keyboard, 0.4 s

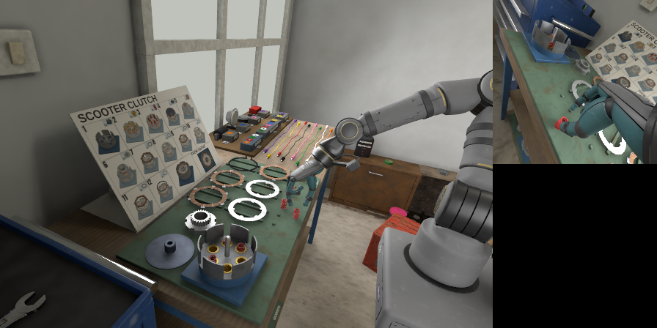R 165 398 588, 1 99 -17, -100 -1 -8, 15, tips 12 20 105, 12 59 106, 5 36 62. Base. Camera 1279, 3 45 89, 100 -7 0

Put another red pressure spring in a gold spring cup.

> f9 w2
